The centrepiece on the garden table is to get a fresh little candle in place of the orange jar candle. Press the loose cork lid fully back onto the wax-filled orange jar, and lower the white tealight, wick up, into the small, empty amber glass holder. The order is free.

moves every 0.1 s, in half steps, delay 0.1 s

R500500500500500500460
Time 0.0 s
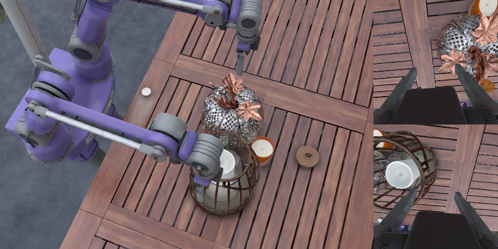C565 R498775329500600500464500407080e402711369 L531785439500600500465500406080e430708459

R492492514500500500460
R479482536500500500460
R466476561500500500460
R455476581500500500460
R449488590500500500467
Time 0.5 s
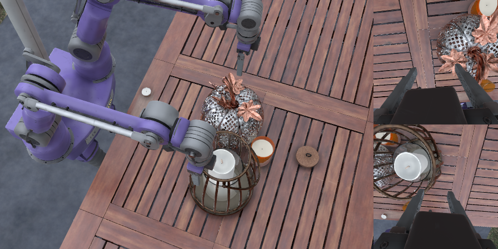C565 R491770342500600500464500407034e392706375 L531785439500600500465500406080e430709459

R449506593
R452522593
R455534590
R456544588
R458548587
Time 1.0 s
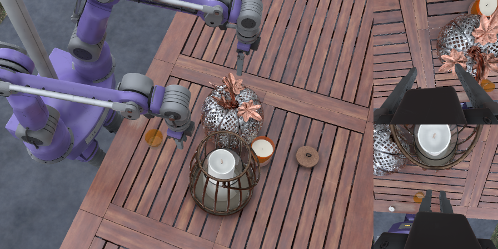C565 R477777366500600499464499407016e375701381 L531785439500600500465500407080e430709459

R459550586
R460554584
R460556584
R460556584
R460556584
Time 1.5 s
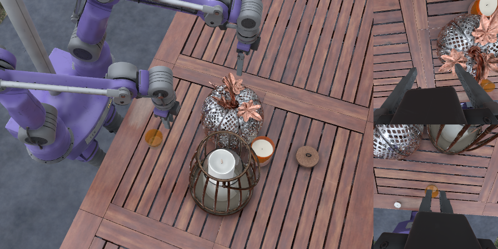C565 R466792390500600499464499407016e367700381 L531785439500600500465500406080e430708459

R462556583
R462556583
R463556584
R462558583
R462558583
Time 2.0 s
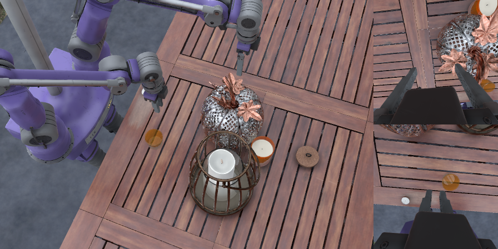C565 R454809415501600499464499407016e369700381 L531785439500600500465500406080e430708459

R462558583
R462558583
R463560581
R463560581
R465562580
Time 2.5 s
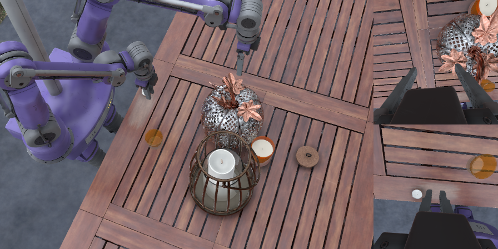C565 R445824435501600499464500407016e381702388 L531785439500600500465500406080e430708459

R466564576
R473556563
R478544546
R488528527
R495510511
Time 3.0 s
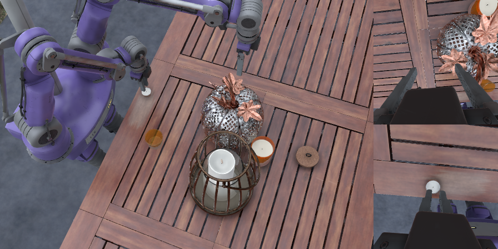C565 R438838450500600500464500407016e392707400 L531785439500600500465500407080e430708459

R499502501
hold
hold
R501510501
R503526503
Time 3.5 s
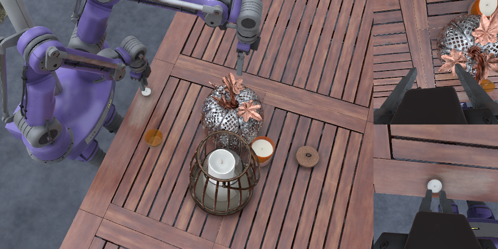C565 R438839450500600500464500407016e393707401 L531785439500600500465500406080e430708459

R504534501
R504534501
R501528501
R500518500
R500512500
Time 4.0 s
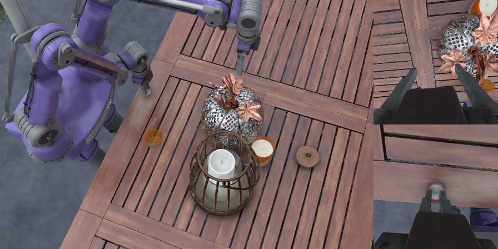C565 R438847451500600500464500407016e399711406 L531785439500600500465500407080e430708459

R500508500
R500506500
hold
hold
R500500500500500500484
hold
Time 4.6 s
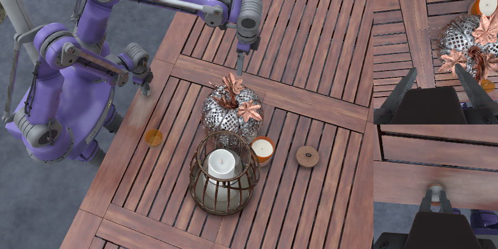C565 R438848451500600500464500407016e400712407 L531785439500600500465500406080e430708459

hold
hold
R500494500
R500470500
R500448500
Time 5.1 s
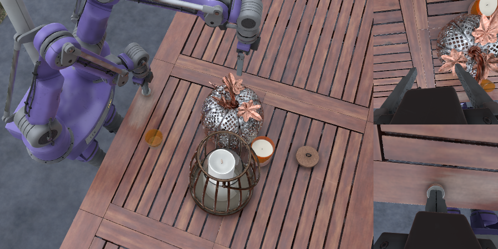C565 R438847451500600500464500407000e398711405 L531785439500600500465500407080e430709459

R499444499
R499452499
R500474500
R501492501
hold
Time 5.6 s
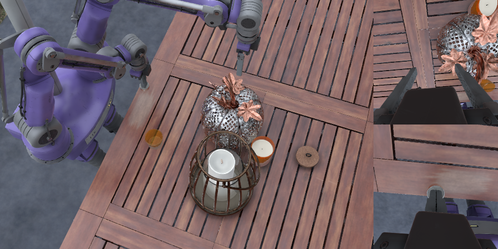C565 R438835451500600500464500407000e391706399 L531785439500600500465500407080e430708459

hold
R504496473
R509490445
R514484422
R517482408
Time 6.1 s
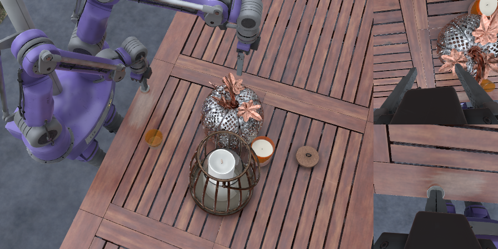C565 R440834443500600500464500407000e388704393 L531785439500600500465500407080e430708459

R518482401
R520482399
R520482399
R520484399
R518488401
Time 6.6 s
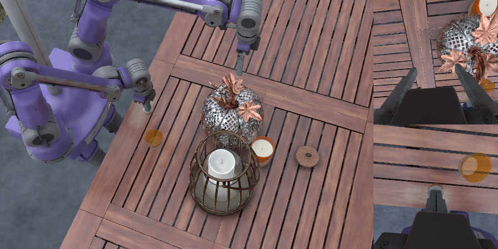C565 R445829416500600501464501407000e378701384 L531785439500600500465500407080e430708459

R517492405
R514496422
R512500445
R507500473
R503500491
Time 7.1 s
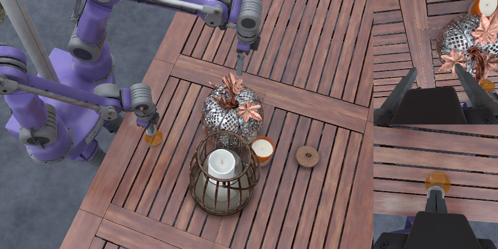C565 R449828395500600501464501407000e375701382 L531785439500600500465500406080e430708459

hold
hold
R501520504
R503542506
R503554503
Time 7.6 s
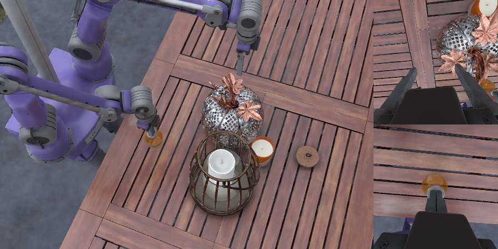C565 R449831395500600500464500407000e380702383 L531785439500600500465500407080e430708459

R501556501
R500550500
R500542500
R500528500
R500518500
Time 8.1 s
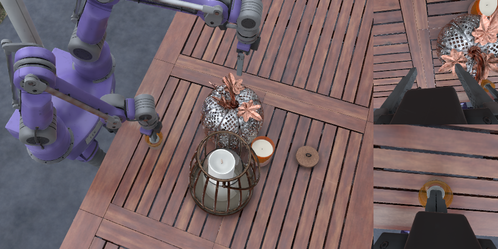C565 R449844395500600500464500407000e394706384 L531785439500600500465500407080e429708459

R500512500
R500508500
R500504500
hold
hold
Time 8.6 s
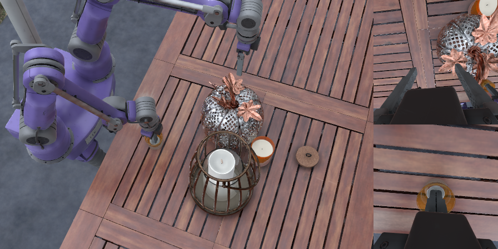C565 R449846395500600500464500407000e396707385 L531785439500600500465500406080e430708459

R500502500500500500514
hold
hold
R500502500
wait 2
R500492500
R500472500
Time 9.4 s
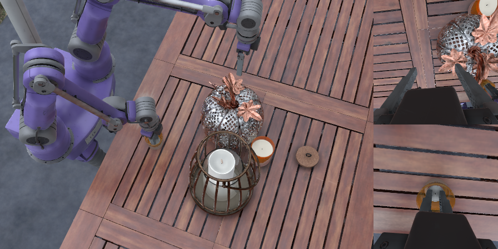C565 R449846395500600500464500407014e396707385 L531785439500600500465500407080e430709459

R500450500
R500432500
R500426500500500500540
R500426500500500500540
R500436500500500500540
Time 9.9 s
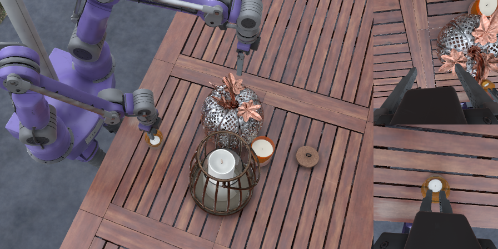C565 R449828395500600500464500407025e376701382 L531785439500600500465500407080e430708459

R500452500500500500540
R500470500500500500540
R500486500
hold
hold
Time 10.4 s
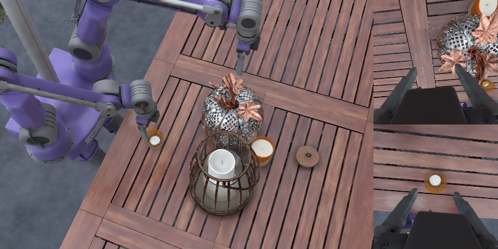C565 R449821395500600500464500407080e369700381 L531785439500600500465500407080e430708459

L500498500
R504488499e503488500 L503486500e501486499
R507470498e507470498 L504468499e501464499
R507460498e511454497 L506458497499500499500e503446497
R504466499500500500500e511456497 L504468499e501446499
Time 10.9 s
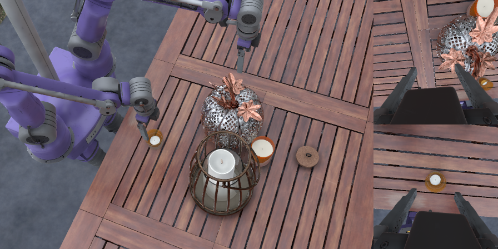C565 R451813395500600500464500407080e370695381 L532778439501600499465500407080e430702459

R496482501e508470497 L499484501501500501500e501462499
R489498503 L492500503
R489502503
hold
hold
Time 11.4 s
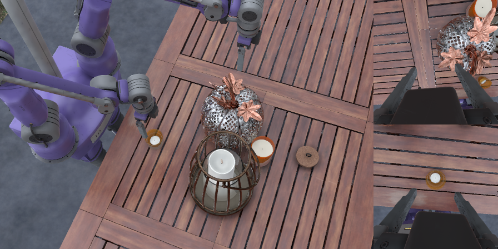C565 R449813396500600500464500407080e371691380 L530777439500600500465500406080e430697459

hold
R504500499 L521514481499498499460
L535526464499496496460
L550534448498494493460
L561540440496492490467
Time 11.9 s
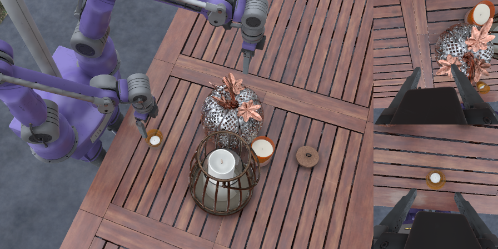C565 R449812395500600500464500407080e371691380 L539783431504600499468500405041e436700456

L567544434496492490500
L567544434496494490500
L565544432497494489500
L565546432497492489500
L565546432497492489500
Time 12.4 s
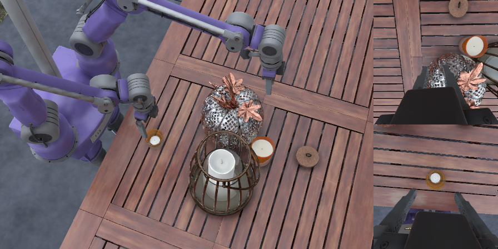C565 R449812395500600500464500407080e371691380 L556794414512599497474500403030e451712448

L567546434497492489500
L565546432497492489500
L564546434497492489500
L564548434497492489500
L563550435497492489500
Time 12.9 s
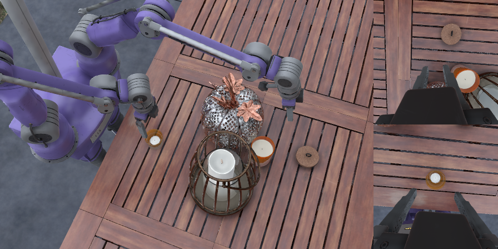C565 R449812395500600500464500407080e371691380 L574807396522597496481500402030e465731438

L560556435497494486500
L557560438498494484500
L550564443497492483500
L542568451497492483500
L528560466497494486500
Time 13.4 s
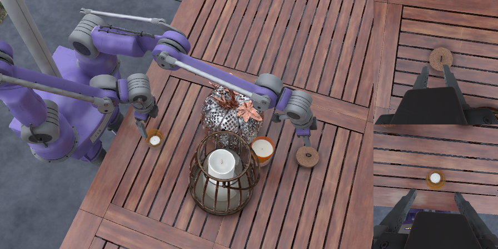C565 R449812395500600500464500407080e371691380 L589826379537593496489500401030e473757429

L517544477498498490500
L508524489500498494500
L503508497500500497500
hold
hold
